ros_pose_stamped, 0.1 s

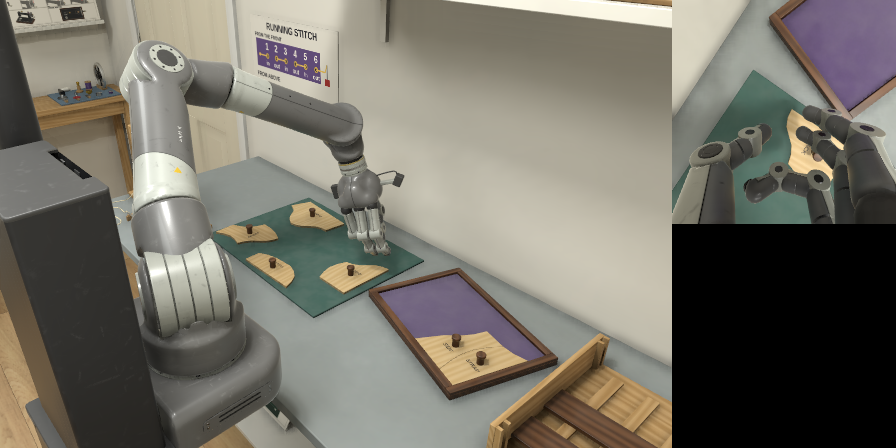R 597 145 75, 15 -26 -95, -87 -49 0, 32, tips 0 -29 176, 30 33 178, 0 27 178, -30 -25 119. Camera -224 -632 733, 59 65 -48, 74 -67 -1
pose: {position: {x: 0.5974, y: 0.1452, z: 0.0745}, orientation: {x: 0.854, y: -0.499, z: 0.131, w: 0.075}}
gripper: {position: 0.0322}
thumb: {thumb_x: 0.0000, thumb_y: -0.0289, thumb_z: 0.1757}
index: {index_x: 0.0303, index_y: 0.0325, index_z: 0.1782}
middle: {middle_x: 0.0000, middle_y: 0.0265, middle_z: 0.1780}
ring: {ring_x: -0.0303, ring_y: -0.0254, ring_z: 0.1193}

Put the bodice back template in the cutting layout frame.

pose: {position: {x: 0.5900, y: 0.1454, z: 0.0774}, orientation: {x: 0.908, y: -0.391, z: 0.139, w: 0.058}}
gripper: {position: 0.0319}
thumb: {thumb_x: 0.0000, thumb_y: -0.0295, thumb_z: 0.1758}
index: {index_x: 0.0303, index_y: 0.0325, index_z: 0.1784}
middle: {middle_x: 0.0000, middle_y: 0.0263, middle_z: 0.1777}
ring: {ring_x: -0.0303, ring_y: -0.0257, ring_z: 0.1185}
